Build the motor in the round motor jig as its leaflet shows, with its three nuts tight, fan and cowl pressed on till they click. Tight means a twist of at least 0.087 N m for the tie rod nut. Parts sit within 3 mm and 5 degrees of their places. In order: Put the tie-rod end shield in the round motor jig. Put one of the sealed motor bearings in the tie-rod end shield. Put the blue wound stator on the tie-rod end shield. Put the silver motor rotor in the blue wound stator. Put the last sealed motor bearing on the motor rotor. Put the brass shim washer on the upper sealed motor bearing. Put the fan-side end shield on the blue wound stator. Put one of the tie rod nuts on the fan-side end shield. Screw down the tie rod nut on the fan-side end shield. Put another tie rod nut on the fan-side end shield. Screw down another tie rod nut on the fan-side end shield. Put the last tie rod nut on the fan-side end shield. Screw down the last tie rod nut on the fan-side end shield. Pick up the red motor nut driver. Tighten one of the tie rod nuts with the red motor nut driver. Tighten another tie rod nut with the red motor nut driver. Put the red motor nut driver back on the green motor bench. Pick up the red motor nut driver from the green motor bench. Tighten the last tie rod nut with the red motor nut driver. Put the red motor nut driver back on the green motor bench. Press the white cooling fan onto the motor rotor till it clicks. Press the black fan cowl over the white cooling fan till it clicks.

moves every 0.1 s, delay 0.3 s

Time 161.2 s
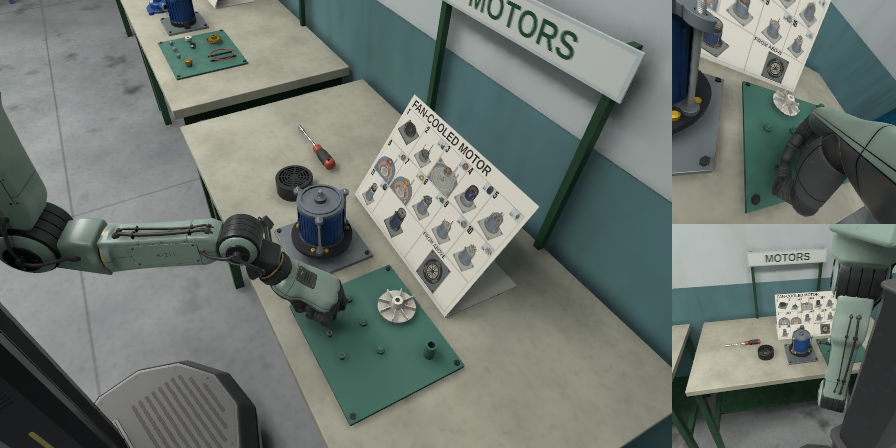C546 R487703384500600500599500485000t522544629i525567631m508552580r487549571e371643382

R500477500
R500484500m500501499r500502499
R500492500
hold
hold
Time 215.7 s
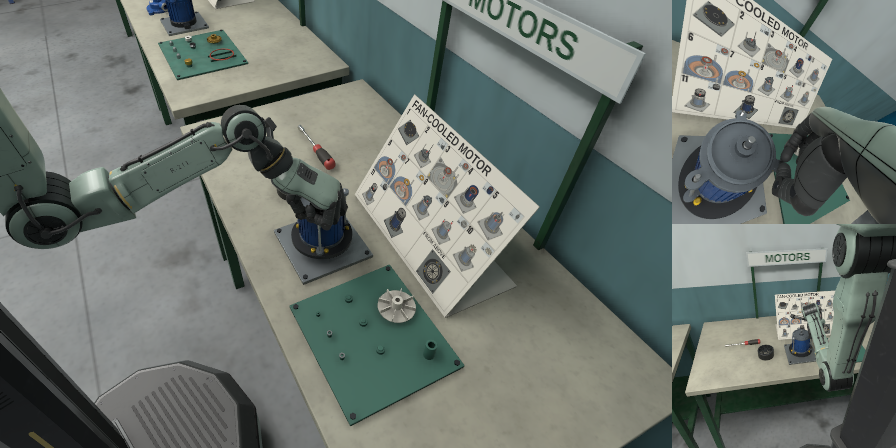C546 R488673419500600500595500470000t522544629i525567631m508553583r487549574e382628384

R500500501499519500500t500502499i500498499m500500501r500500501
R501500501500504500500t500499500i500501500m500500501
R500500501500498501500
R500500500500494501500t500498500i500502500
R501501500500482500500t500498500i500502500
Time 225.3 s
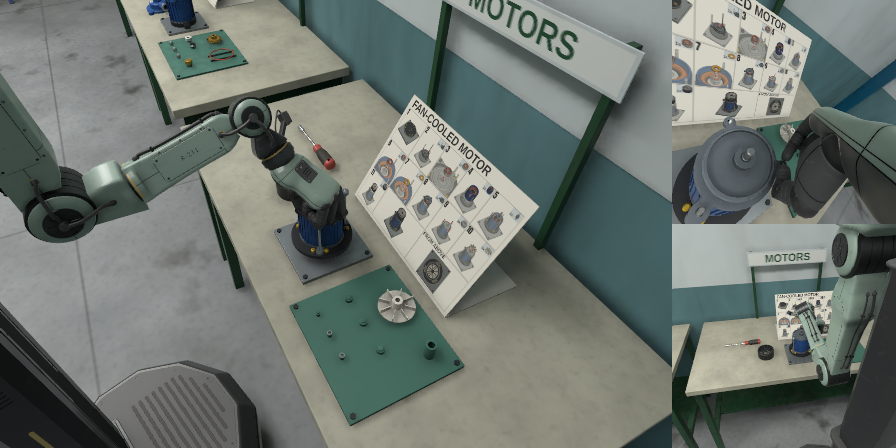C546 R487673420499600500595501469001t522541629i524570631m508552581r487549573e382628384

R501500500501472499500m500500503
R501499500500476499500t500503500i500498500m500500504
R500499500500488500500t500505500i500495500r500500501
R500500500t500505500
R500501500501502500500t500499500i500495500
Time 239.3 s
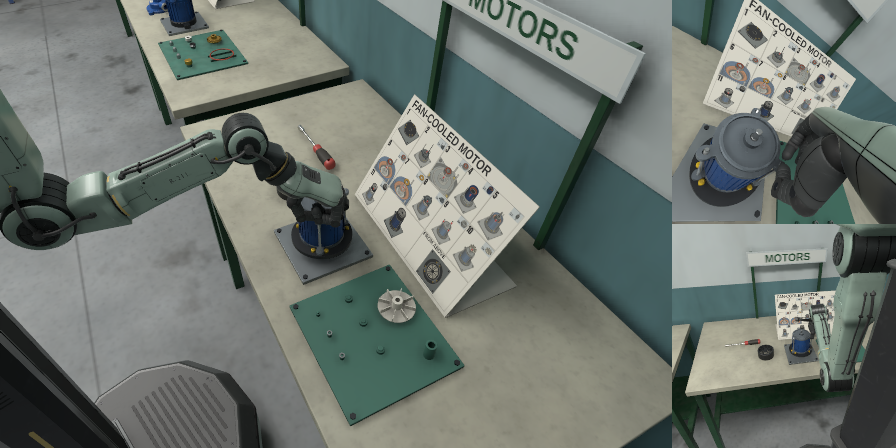C546 R488673420499600500598501519000t522542629i524571631m508552589r487549580e379628382

Rt500501498i500499499
R500501500t501505497i501496497m500500498r500500498
Rt501510495i501493495m500500496r500500496
Rt502512494i502490494
Rm500500496r500500496
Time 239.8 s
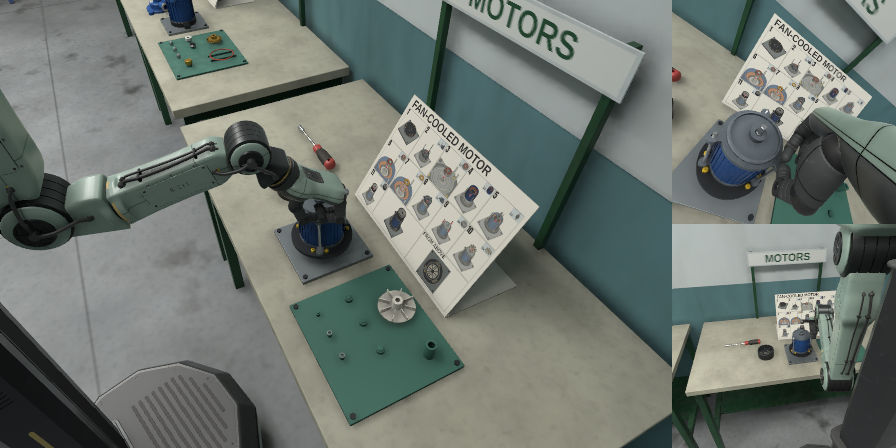C546 R488673420500600500595500530000t522543629i525566631m508552589r487549580e379628382

R500500500500501500500t501512494m500500496r500500497
Rm500500496r500500497
R500500500500505500500m500500496r500501497
R499500500500515500500
R499500500500524500500m500500496r500501497
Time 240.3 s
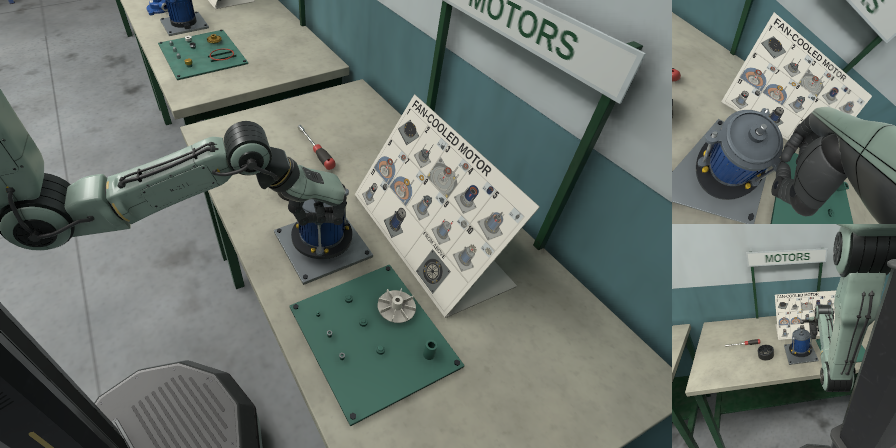C546 R488673420500600500596500529000t523544629i525567631m508552583r487549574e379628382

R499500500500527500500
R499500500500529500500m500501497r500501497
R499500501500530500500
R499500501500530500500
R499500501500533501500i502489493m500501499r500501499
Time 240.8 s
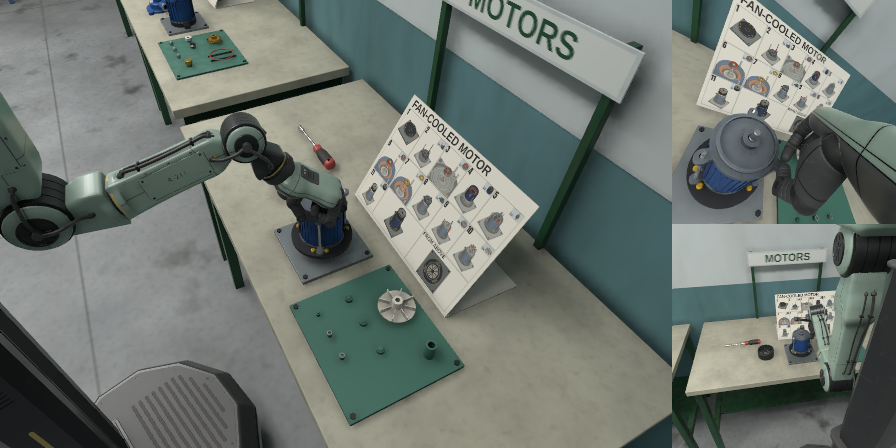C546 R488673420500600500600500493000t522544629i525567631m508552577r487550570e380628383

R499500501500536501500
R499500501499527500500t501505497i500495497
Rt501500500i499500500m500499501r500499501
R500500500500500501500t500499500i499501500
R500500500500497501500t501499500
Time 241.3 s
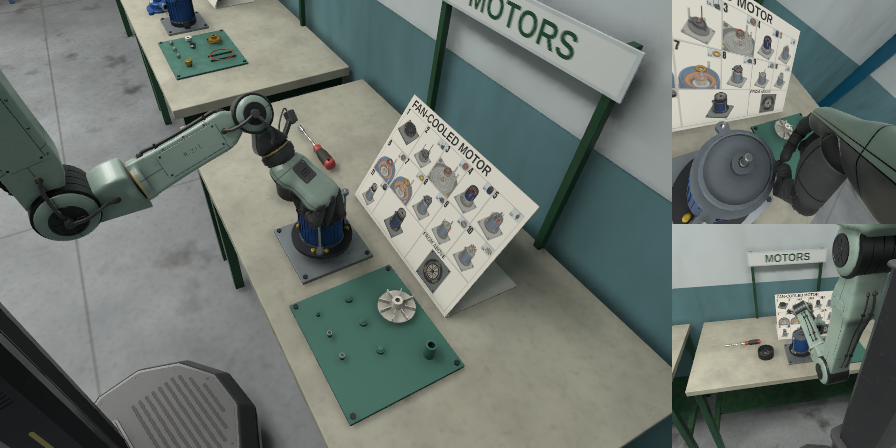C546 R487673420500600501577500437000t521544629i526567631m508554576r487551568e390628389

R500500500500488500500t500498500i500502500
R501500500500474500500i500503500m500499505r500499504
R501500499500467500500t501499500m500500507r500499506
R501499499500467500500i499501499m500499508r500498507
R501499499501468499500m500500507r500499506
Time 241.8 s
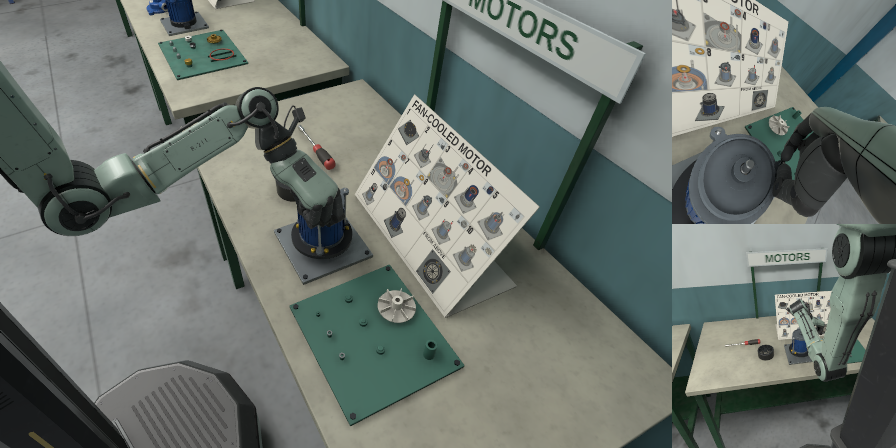C546 R487673420500600500583500444000t521542629i525569631m508553577r487550569e387628387

R501500500501469499500m500500506r500499505
R501500500501471499500m500500503
R502499500501472499500m500501502r500500502
R501500500500475500500t500503499i500498500
R500500500500487500500t500506499i500495500
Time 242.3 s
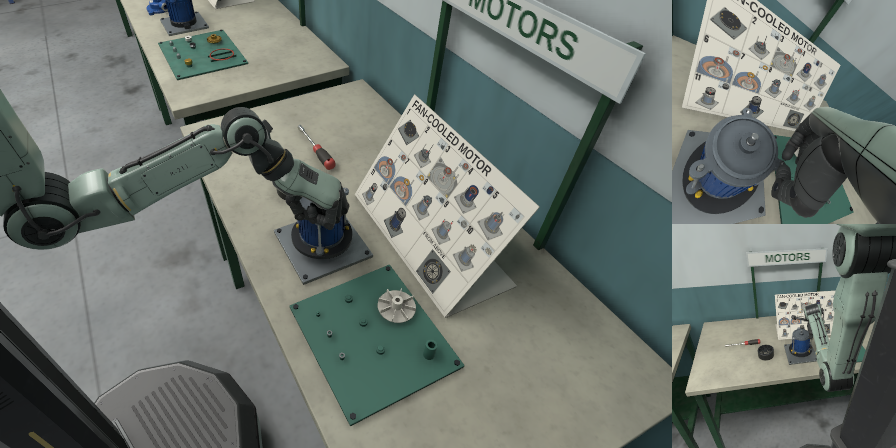C546 R488673420499600500600501502001t522542629i524571630m508552588r487548578e379628382

hold
R500500500501502500500t500499500i500495500
R501500500501505500500t501502498i501498498
R500501500500514500500t501506496i501494496m500500497r500500497
R499500500499523500500t502512494i502492494m500500496r500500496
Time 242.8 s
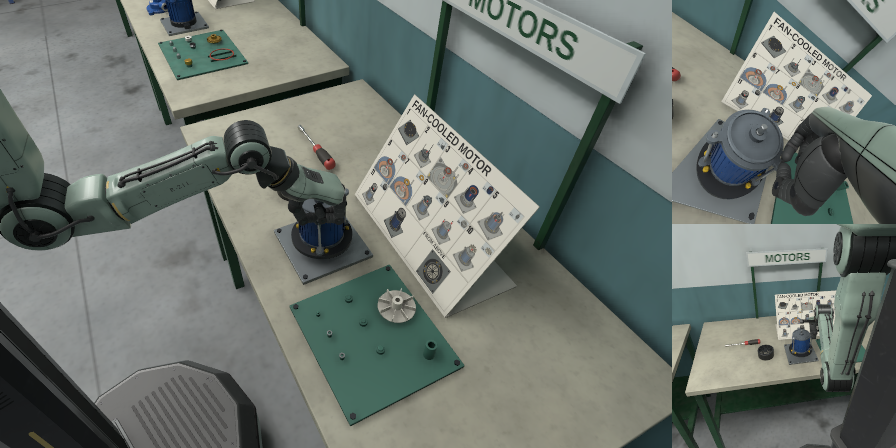C546 R488673420500600500596500529000t522544630i524568631m508553589r487548580e379628382

R499500500500528500500i502490495
R499500500500529500500t502512494m500500496r500500496
R499500501499530500500t503512494m500500496
R499500501499531500500m500500496r500500497
R499500501500533500500m500500496r500501497
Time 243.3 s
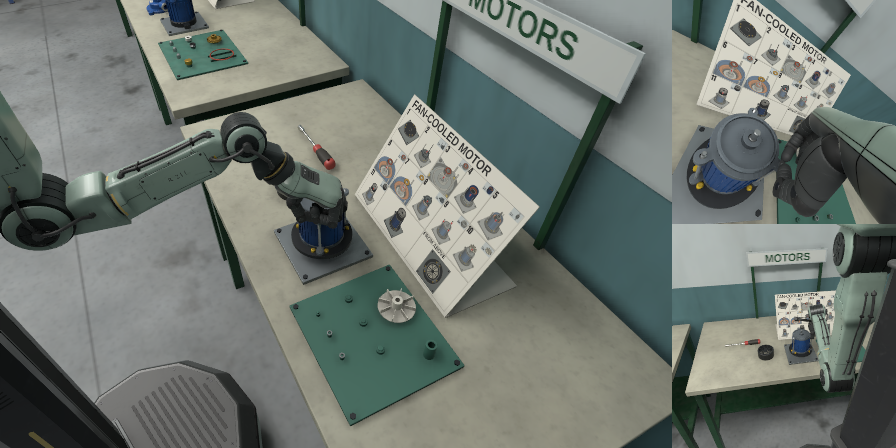C546 R488673419500600501600500492000t521544629i525567630m508553585r487548576e380628383

R499500502500536500500m500500497r500501497
R500500502499527501500t502505498i500495498m500500499r500500499
Rt500499500i500499500m500500502r500499502
R501500501500500501500i500501500
Rt500499500
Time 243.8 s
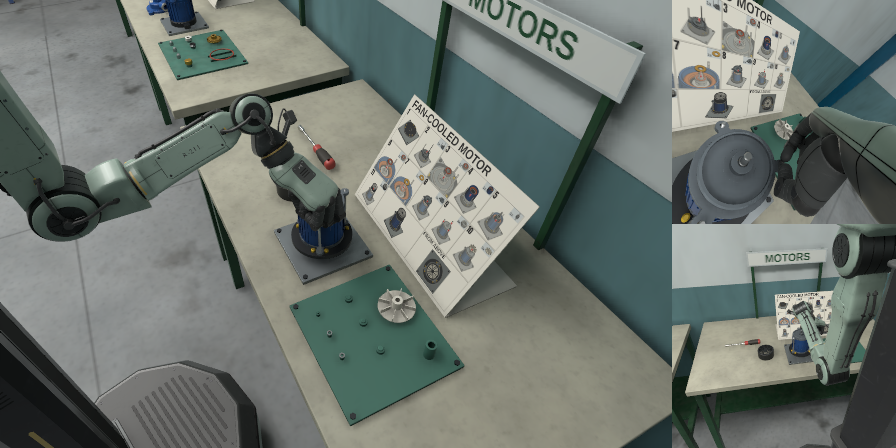C546 R487673419501600500577500437000t520544629i525567631m508553579r487549571e390628389

R500500500500489500500t500498500i500502499
R501500500500474500500t501498500i500503500m500500503r500500503
R500500499500466500500i499503500m500500505r500500504
R500499499500466499500t502500500m500500506r500500505
R501499500501468499500m500500505r500500504
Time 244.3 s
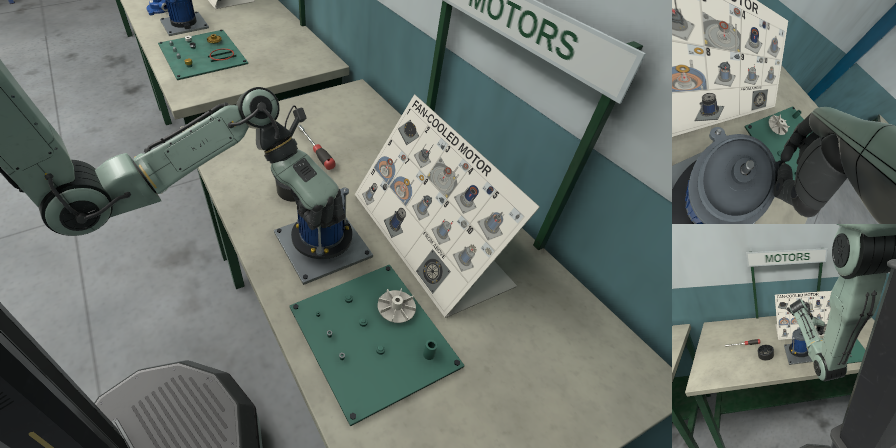C546 R487673420499600500583501444000t520543629i525568630m508553582r487548573e387628387

R502499500501470499500
R502500500501471499500
R501500500501472500500
R500500500500475500500i500498500m500500501
R500499500500486499500i500495500
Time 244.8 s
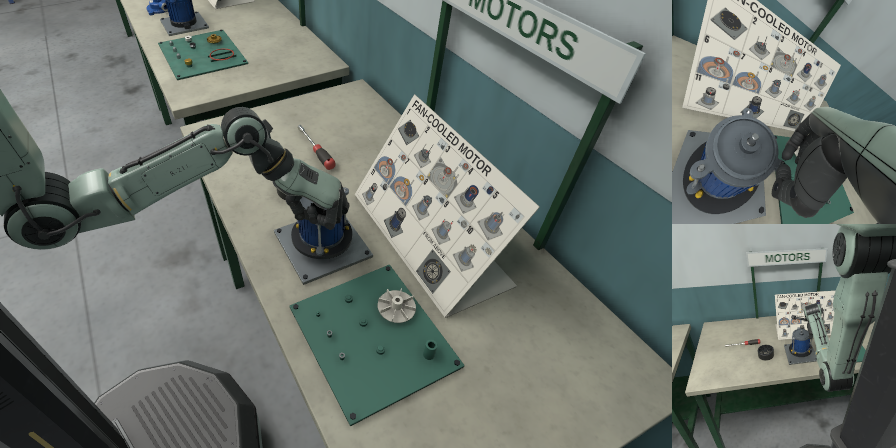C546 R488673420500600500600500502001t522542629i524571631m508553589r487548579e379628382

hold
R500500500i501495500
Rt500501499i500499499
Rt501504498i501497498m500500499r500500499
Rt501508497i501494496m500499496r500500497
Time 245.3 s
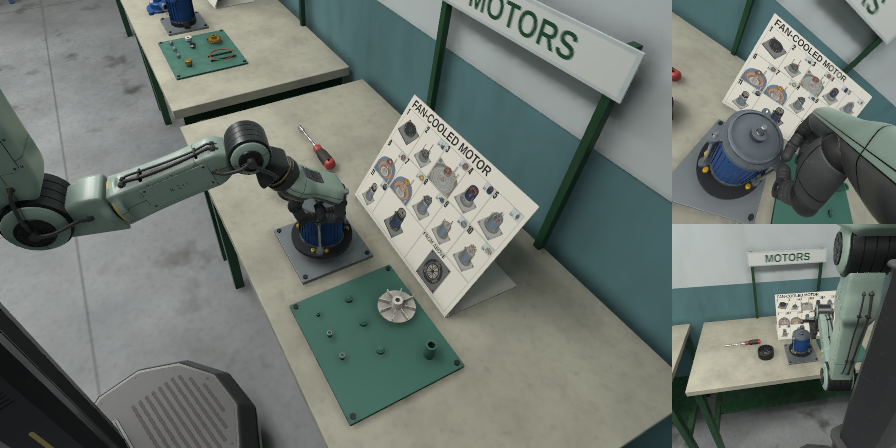C546 R488673420500600500595500530000t522542629i525567631m508553590r487548579e379628382

Rt502510496i502491495r500500496
Rm500500496
R500500500500501500500t501510495i502490494m500500496r500500497
Rt501511495i502489494m500500496r500500497
R500500500500508500500m500500496r500500497
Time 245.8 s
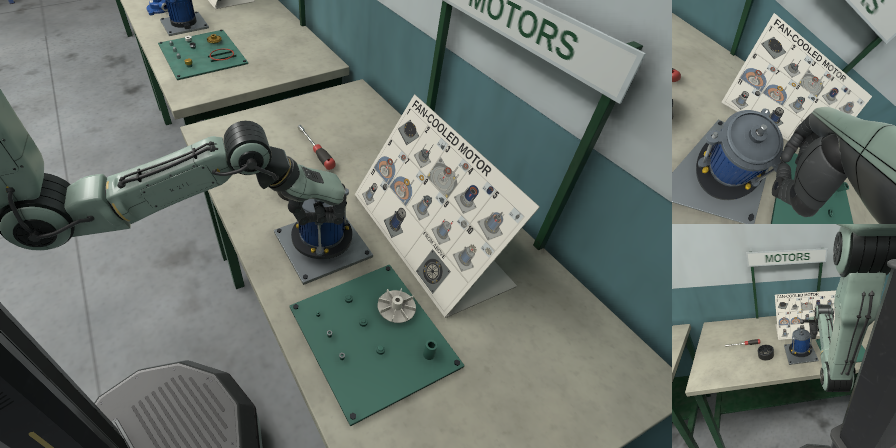C546 R488673420500600500596500530000t522543629i525567631m508552586r487548576e379628382

R499500500500519500500m500500496r500501497
R499501500500525500500m500500496r500501497
R499501500500527500500m500500496r500501497
R499501500500529500500
R499501500500530501500t504512494m500501498r500501498
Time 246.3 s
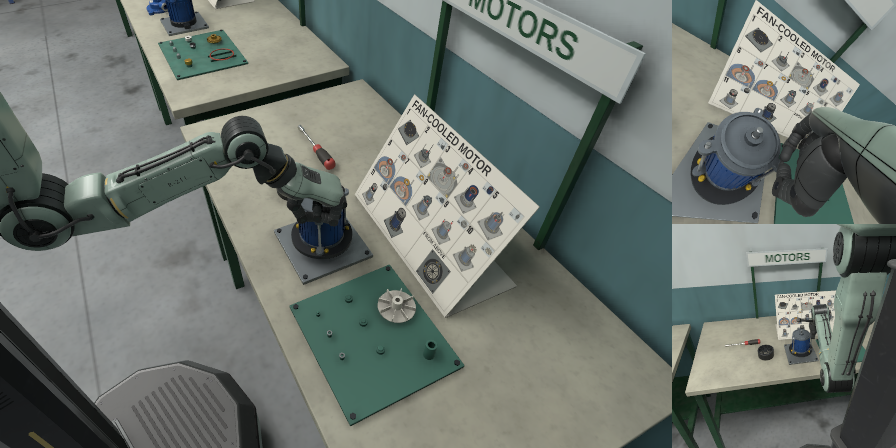C546 R488673420500600500600500506000t521543629i526567631m508552579r487549571e379628382

R499501500500531501500
R499501501499534500500
R499501502499535500500t504509495i500490494m500501500r500501499
R500500502499523501500t502503498i500497498r500501500
R500500502499509501500t500499500i501500500m500499500r500500501
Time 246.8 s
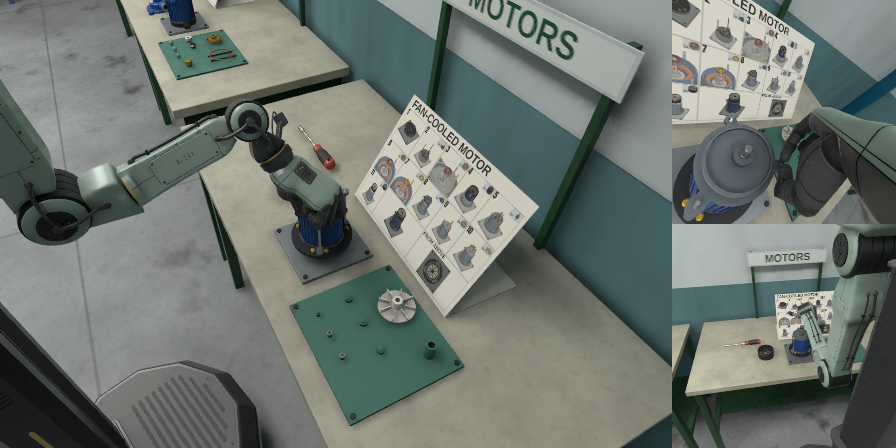C546 R487673419500600501586500449000t520544629i526566631m508553576r487550568e386628386

R500500501i501501500m500499500r500499501
Rt500498500i501502500
Ri500502500
Rt500497500i499504500m500500504r500499503
Rt501499500m500500507r500499506
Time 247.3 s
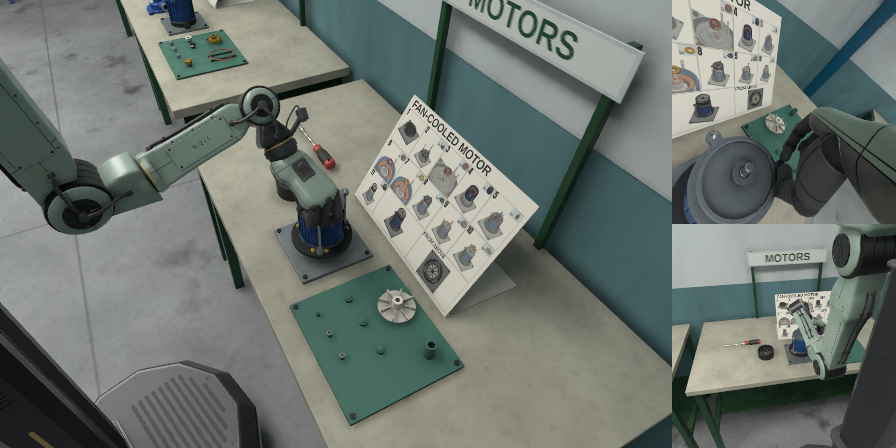C546 R487673420500600500573500432000t520543629i526567631m508553576r487550569e391627390

Rt502500500i498502499m500501509r500499507
Rt502501500m500500507r500499507
Rm500500506
Rr500500503
hold
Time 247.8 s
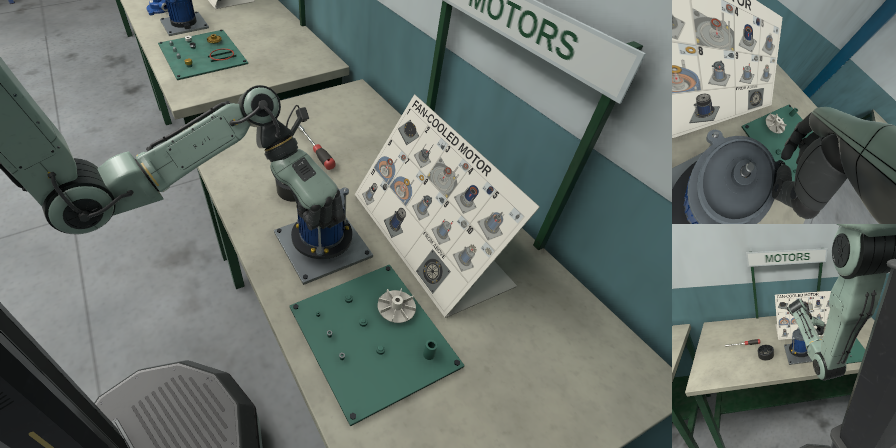C546 R487673420500600500573500432002t522541629i525571631m508553585r487548576e391627390

R500499500t500498500i499502500m500500501r500500501
R500491499
R501482495500499500500
R503486477500492500500
R504498458500485500500
R504510450500484500500
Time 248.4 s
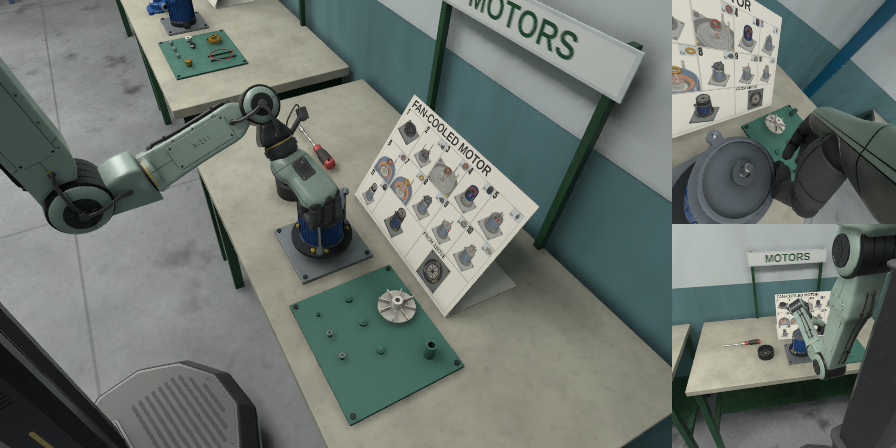C546 R487670419500600500574500432003t522540629i524573630m508552589r487548579e391627390

R504517450500484500500
R504521453500484499500
R504522455500485499500
R504522455500486499500
R504521455500486499500
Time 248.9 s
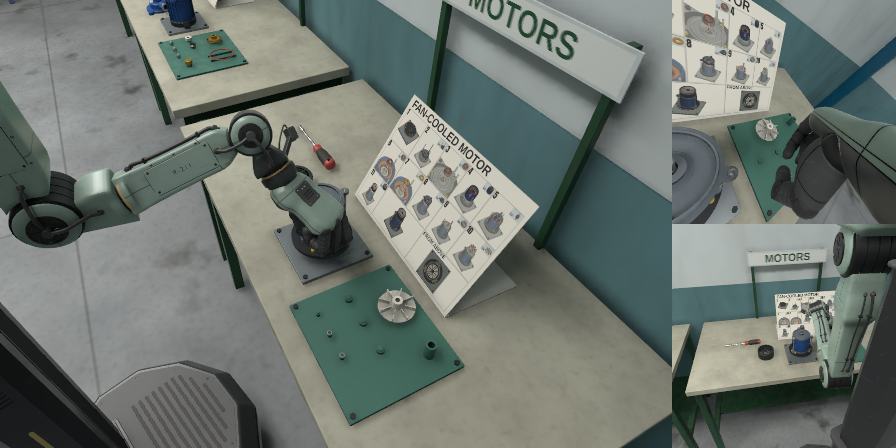C546 R490673397499600500589501455004t522540629i524573631m508552589r487548579e379628382

R504520456499486499500
R503517464499489499500
R502512475499492499500
R501506487
hold
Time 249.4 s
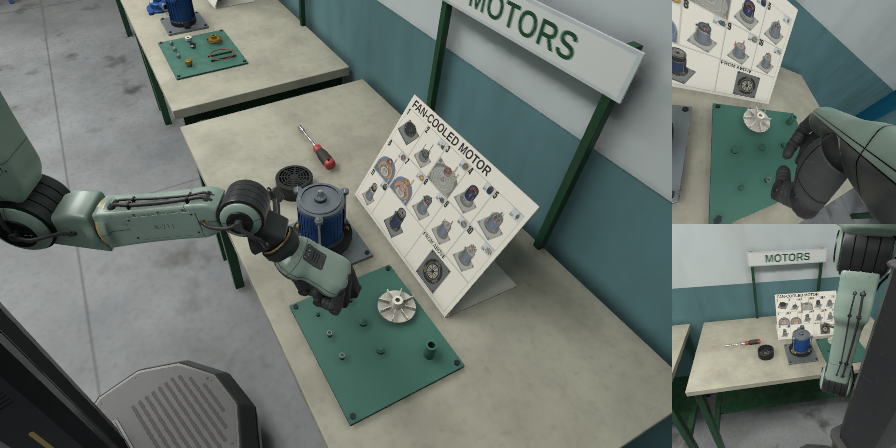C546 R492684373499600501598501480004t522540629i524573631m508552589r487548579e377628383

hold
R500500500500500500500
R500500500
R500501500
R500509502
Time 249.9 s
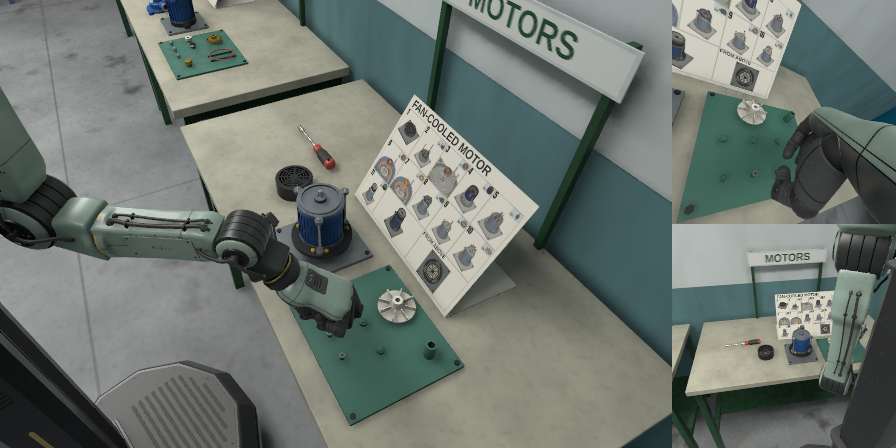C546 R493686368500600500599500485004t522540629i524573631m508552589r487548579e378628383

R500519505
R501529507
R502534507500501500500
R501530505
R500521503
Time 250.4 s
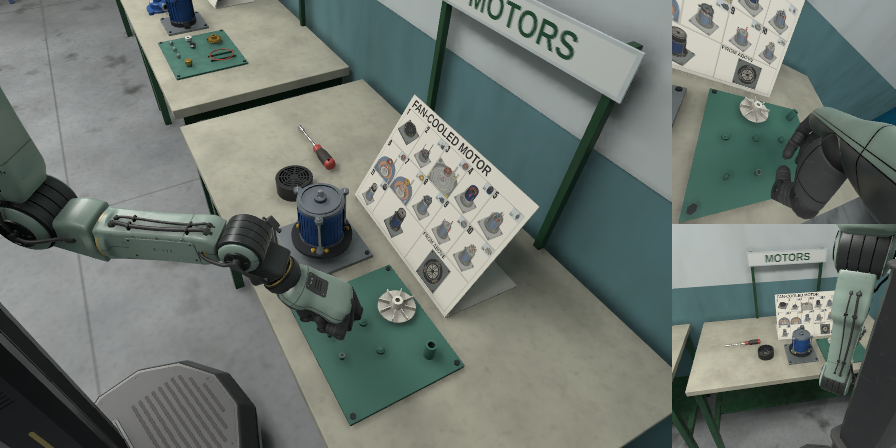C546 R493692370499600500599501485004t522540629i524573631m508552589r487548579e378628382

R500515502500500499500
R499511501
R499507500
hold
hold
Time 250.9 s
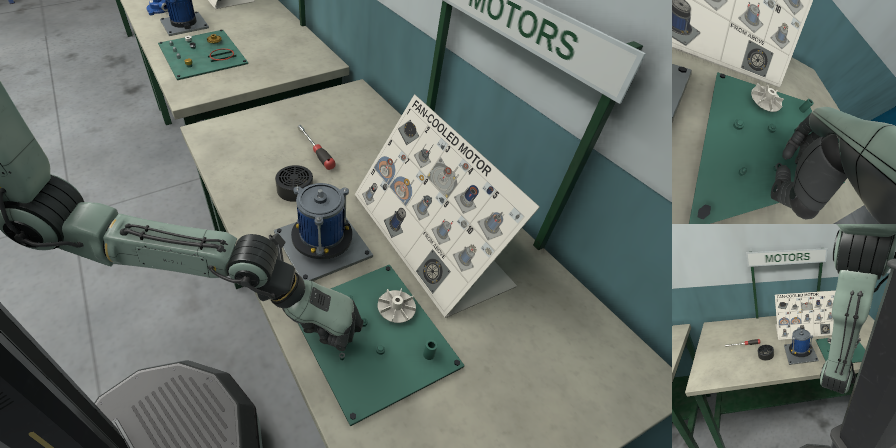C546 R493705372499600500599501485004t522540629i524573631m508552589r487548579e380628382

hold
Rt500504500i500497500
Rt500506500i500495500
hold
Rt500504500i500495500
Rt500498500i500495500
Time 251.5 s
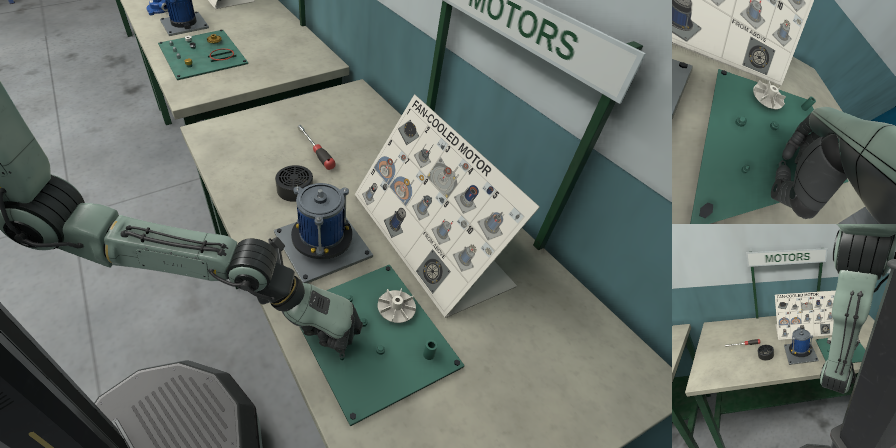C546 R493706372500600500599500485000t522543629i524571631m508552589r487548579e380628382

Rt500500499i500499499
Rt501503498i501497498m500500498r500501498
Rt501504498i500499498m500500496r500500497
Rt501505498i501497498r500500496
Ri501496498m500500496r500500496
R500498500t501506498i501495498m500500496
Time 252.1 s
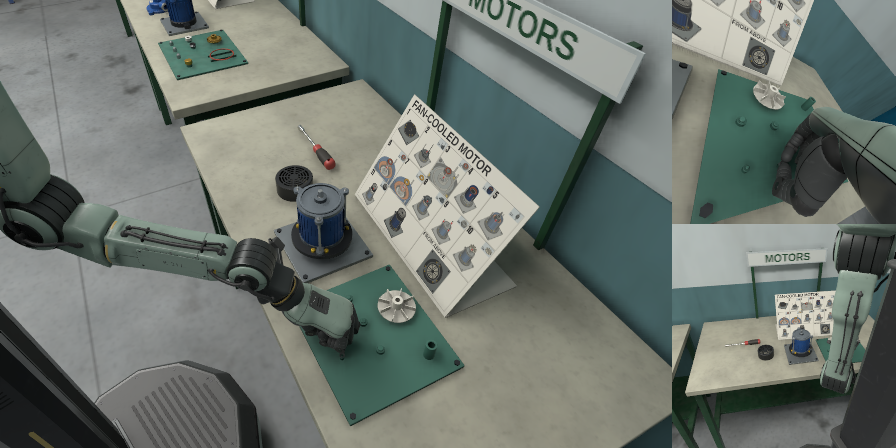C546 R493706372500600500599500485000t522544628i525567631m508553588r487549578e380628382

R500494500m500500496r500500497
R500489500t501507497i501494497m500500496r500501497
R500486500
R500482500t501508496i501492496m500500497r500501497
R500476500
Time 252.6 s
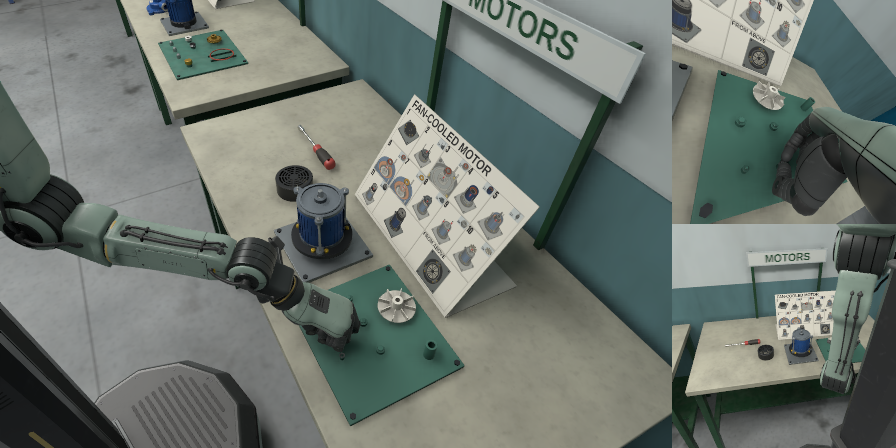C546 R493705372500600500599500485000t522545629i525568631m508553581r487549573e379628382

R500474500m500501497r500501497
R501478500
R501485500
R500493500r499501499
hold
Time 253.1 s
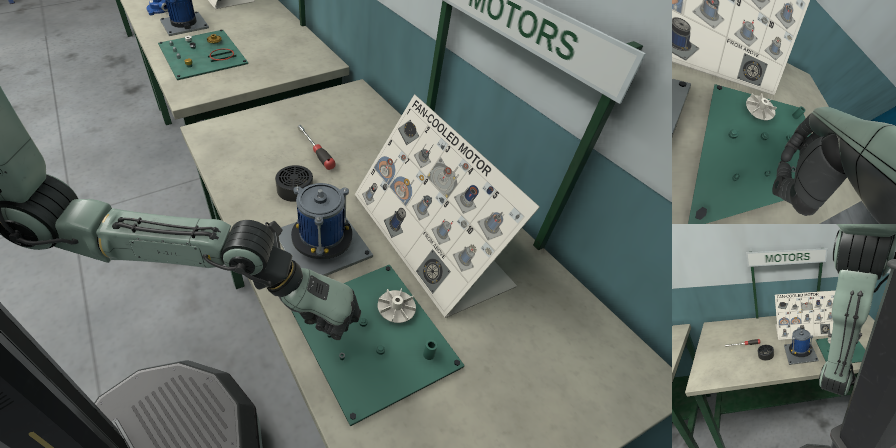C546 R493693372500600500599500485000t522545629i524568631m508553577r487550569e378628383

hold
R499495508500493500500
R497489518500484500500
R494485524500478500500
R493483527500475500500
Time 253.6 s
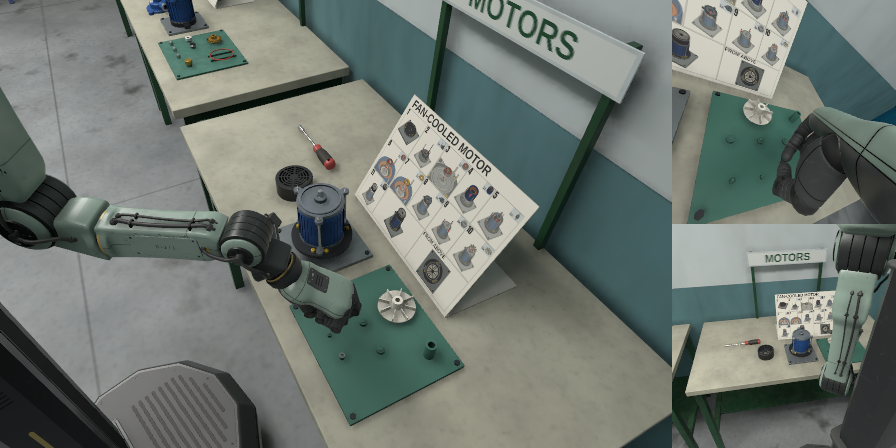C546 R493690372500600500599500486000t522545629i524568631m508554576r486551567e377628383

R493483529501474500500
R494483530501473501500
R494482530501473501500
R494481530501473500500
R493482530501473500500
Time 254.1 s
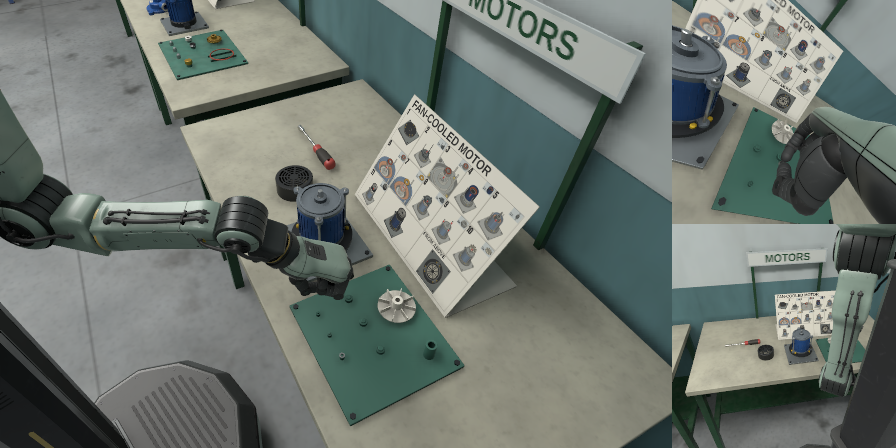C546 R490681386500600499596500529000t522545629i524568631m508554576r486551567e378628382

R493482530501473501500
R493483530501473501500
R493484530501474501500
R494487530501474501500
R494490529501473501500
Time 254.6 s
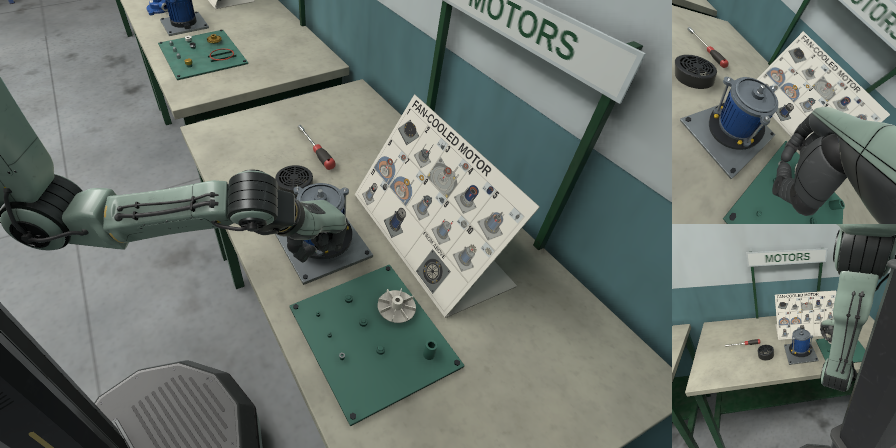C546 R486671402501600499569500572000t522545629i524568631m508554576r486551567e385628382

R494492529501473501500
R494494530501473501500
R493495530501473501500
R493495530501474501500
R493495530500474501500
